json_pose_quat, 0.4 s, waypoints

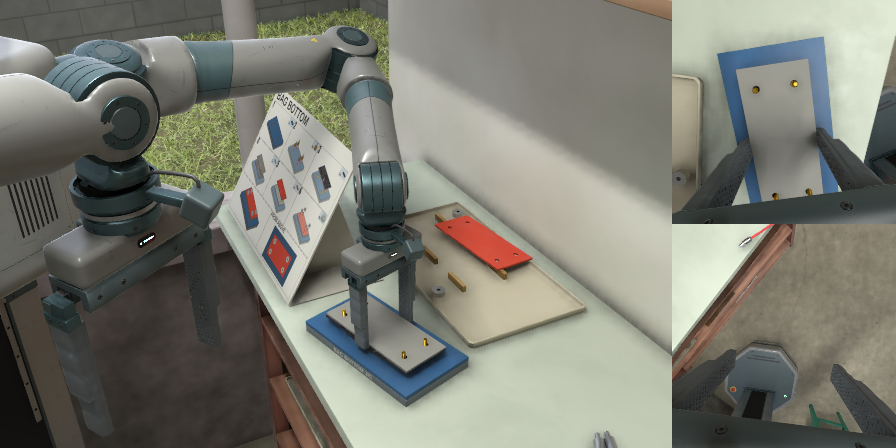R 512 -102 352, 0 0 -100, 0 -100 0, 128. L 448 397 45, 0 0 -100, -29 -96 0, 85. Camera 969 -434 809, -51 70 -50, 82 56 -5
{"right": {"position": [0.512, -0.102, 0.352], "rotation": [0.001, 1.000, 0.000, -0.001], "gripper": 0.128}, "left": {"position": [0.448, 0.397, 0.045], "rotation": [0.002, -0.989, 0.149, 0.001], "gripper": 0.085}}

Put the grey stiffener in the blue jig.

{"left": {"position": [0.449, 0.396, 0.045], "gripper": 0.100}}
